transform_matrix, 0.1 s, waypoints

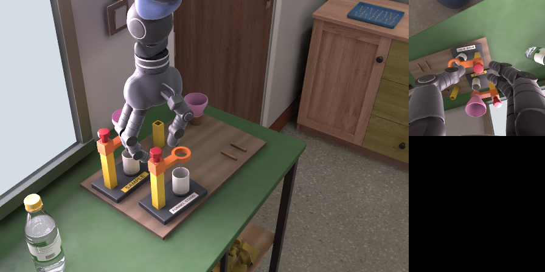R 647 -385 201, 0 0 -100, 84 54 0, 49, tips 0 -37 177, 15 35 178, -15 35 178. Base. Camera 552 358 804, 0 -79 -62, -100 -1 2
matrix: -0.542 0.841 0.003 0.647 0.841 0.542 -0.002 -0.385 -0.003 0.002 -1.000 0.201; gripper: 0.049; thumb: 0.000 -0.037 0.177; index: 0.015 0.035 0.178; middle: -0.015 0.035 0.178
base: 0.000 0.000 0.000

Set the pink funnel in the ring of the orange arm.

matrix: -0.552 0.834 0.002 0.638 0.834 0.552 -0.004 -0.435 -0.004 0.000 -1.000 0.221; gripper: 0.072; thumb: 0.000 -0.048 0.177; index: 0.015 0.046 0.178; middle: -0.015 0.046 0.178
base: 0.000 0.001 0.001
